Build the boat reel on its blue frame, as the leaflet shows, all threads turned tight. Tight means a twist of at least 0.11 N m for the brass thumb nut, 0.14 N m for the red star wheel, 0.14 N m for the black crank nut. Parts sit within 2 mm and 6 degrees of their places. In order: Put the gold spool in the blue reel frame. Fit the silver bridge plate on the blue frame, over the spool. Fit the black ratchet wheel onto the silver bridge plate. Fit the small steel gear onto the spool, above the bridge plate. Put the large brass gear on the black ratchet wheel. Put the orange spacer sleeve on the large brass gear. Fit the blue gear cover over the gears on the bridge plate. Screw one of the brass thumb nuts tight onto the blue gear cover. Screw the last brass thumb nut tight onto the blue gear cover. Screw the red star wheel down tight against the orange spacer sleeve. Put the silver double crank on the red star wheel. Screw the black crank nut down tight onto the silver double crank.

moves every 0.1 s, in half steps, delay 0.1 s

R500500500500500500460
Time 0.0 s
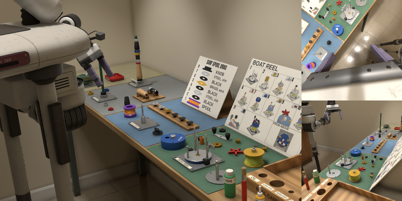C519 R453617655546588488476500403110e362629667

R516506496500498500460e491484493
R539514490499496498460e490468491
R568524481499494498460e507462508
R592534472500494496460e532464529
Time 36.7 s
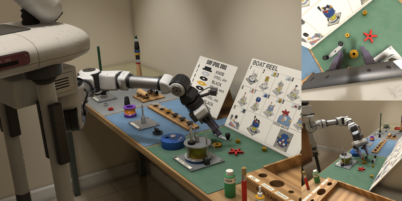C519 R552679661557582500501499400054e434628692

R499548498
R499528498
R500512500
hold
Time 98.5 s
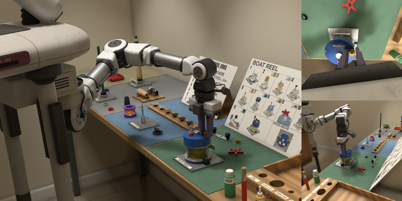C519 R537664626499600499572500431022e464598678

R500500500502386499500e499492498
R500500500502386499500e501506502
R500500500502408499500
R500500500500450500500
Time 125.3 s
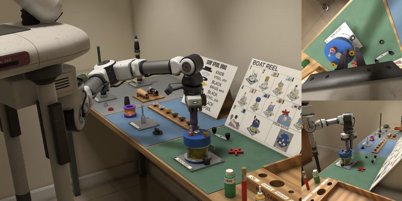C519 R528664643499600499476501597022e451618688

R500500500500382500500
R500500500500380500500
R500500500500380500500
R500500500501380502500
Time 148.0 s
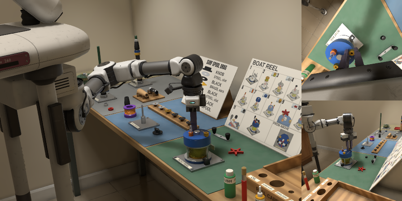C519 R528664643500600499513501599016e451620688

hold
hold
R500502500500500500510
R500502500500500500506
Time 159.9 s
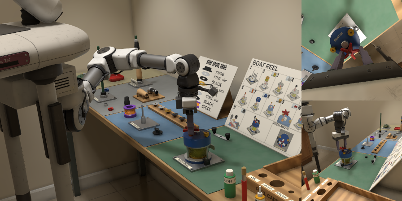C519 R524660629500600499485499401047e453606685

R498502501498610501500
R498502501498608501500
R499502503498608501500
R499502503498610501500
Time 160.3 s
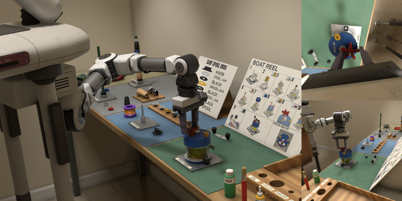C519 R523660629500600499417499444047e454614687

R499502503498610501500e498502501
R501502502498610501500
R501502502498608501500
R501502502498608501500
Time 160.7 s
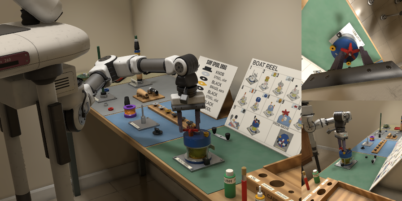C519 R523660630500600499400500506047e454615687

R503502501498608501500e499490498
R503502501498610501500
R503502501498610501500
R503502501498608501500e506518500
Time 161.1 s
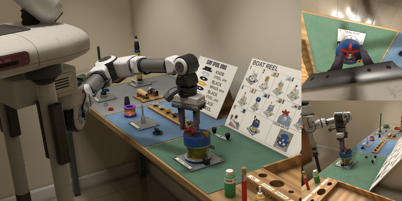C519 R523660631500600499437501578047e454616687

R504502499500608500500e503488497
R504502499500608500500e501486497
R504502499498608501500
R503502497500602500500
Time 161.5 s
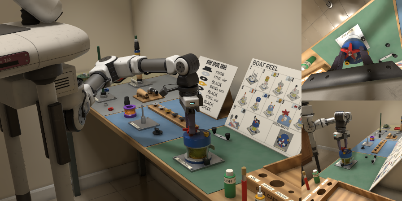C519 R524660631500600499506501600047e454615687

R501502497500568500500
hold
hold
hold
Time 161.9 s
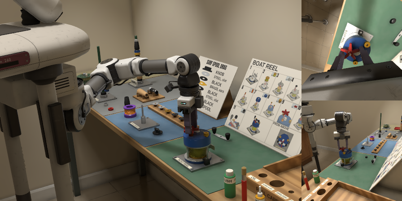C519 R525660631500600499544501590047e455617687

R497502499501500502525
hold
hold
hold
R501500502
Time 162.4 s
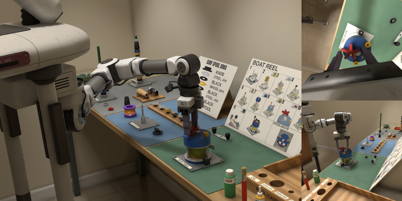C519 R524660631500600499544501590068e455617687

hold
R500500500500474500500
R499500498500432500500
R500500500500398500500
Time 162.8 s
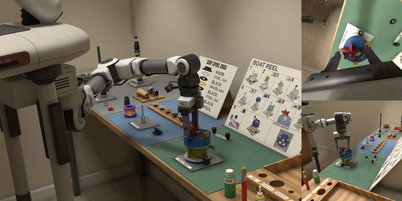C519 R524661631499600499539501592072e455617687

R500500500500384500500
R500498500500382500500
R497498499500382500500
R497500499500384500500
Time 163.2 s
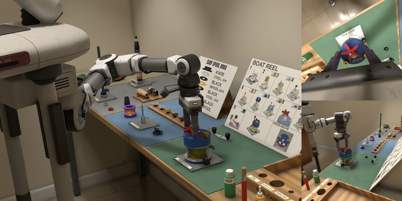C519 R524660631499600499467501594072e454612686

R497500499500384500500
R499500498500382500500
R499498498500382500500
R500500500500382500500e492458490
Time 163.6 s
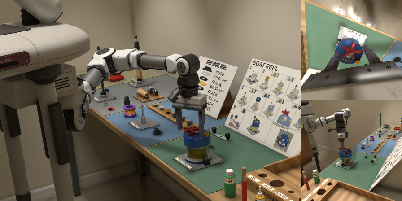C519 R524660631500600499409500542072e452606686

R500500500500382500500
R499500498500382500500e495470491
R497500499500382500500e497494499
R497500499500382500500e497496499
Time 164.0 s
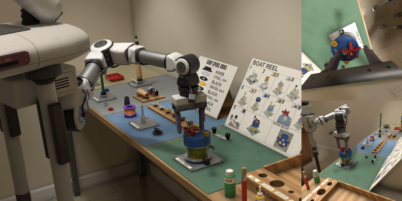C519 R524660630500600499407499463072e451598684

R500500500500382500500e501508502
R499500498500384500500
R499498498500384500500e500500500
R497498499501382502500e500498500
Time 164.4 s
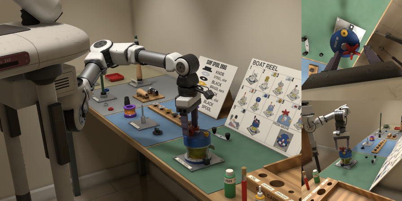C519 R524660630500600498472499404072e450598684

R499500498500382500500e502500499
R500502500500382500500e503506501
R500500500502382499500e500498500
R499500498500382500500e503508501
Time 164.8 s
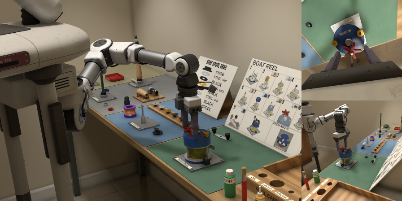C519 R523660630500600499541499409072e451598684

R499500498501382502500e502500499
R499500498500382500500
R498498501500382500500e499496498
R497498499500384500500e498500501
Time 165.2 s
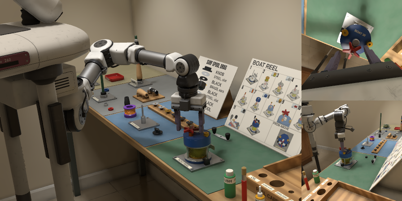C519 R523660630500600499594500467072e451598683

R500500500500384500500
R500500500501406502500
R499500498500448500500
hold
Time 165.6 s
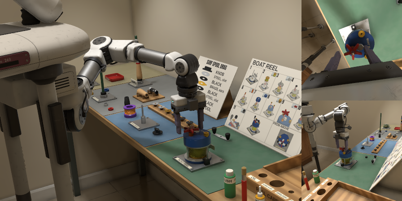C519 R523660630500600499589501545072e450594682

hold
R500500500500502500460
R500500500500500500460
R500500500500500500460
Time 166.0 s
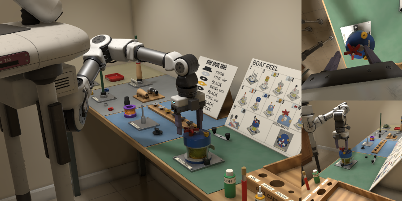C519 R523660629500600499588501547072e450594682

R500500500500500500460
R500500500500500500460
R501498502500500500490
R501500502500524500490
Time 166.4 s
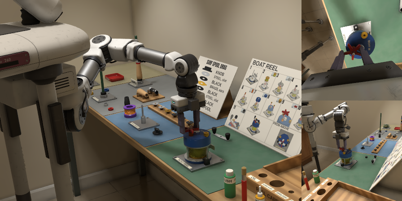C519 R523660629500600499588501547047e450594682

R501500504500568500490
R500500504500602500500e505540513
R502500506500616500500
R502500506500618500500
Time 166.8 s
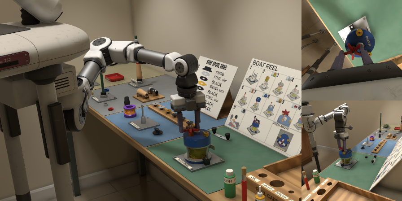C519 R523660630500600499599500511047e450598684

R504500505500618500500
R503500503500618500500e508542510
R503500503500618500500
R505500502500618500500
